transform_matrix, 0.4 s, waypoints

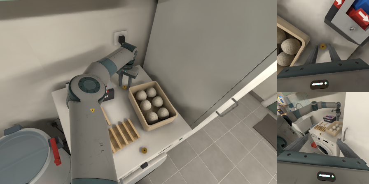R 363 -315 341, 23 87 -43, 85 -40 -34, 128. L 792 229 25, 0 0 -100, 40 91 0, 44. Base. Camera 241 261 701, 59 -14 -79, -4 -99 14
right matrix: 0.472 0.851 0.230 0.363 0.291 -0.396 0.871 -0.315 0.833 -0.344 -0.434 0.341; gripper: 0.128
left matrix: -0.915 0.404 -0.005 0.792 0.404 0.915 0.005 0.229 0.006 0.002 -1.000 0.025; gripper: 0.044
base: 0.000 0.000 0.000

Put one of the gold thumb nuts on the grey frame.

right matrix: 0.471 0.852 0.230 0.362 0.291 -0.396 0.871 -0.315 0.833 -0.343 -0.435 0.341
left matrix: -0.914 0.405 0.000 0.790 0.405 0.914 -0.001 0.229 0.000 -0.001 -1.000 0.023; gripper: 0.012
base: 0.000 0.000 -0.001
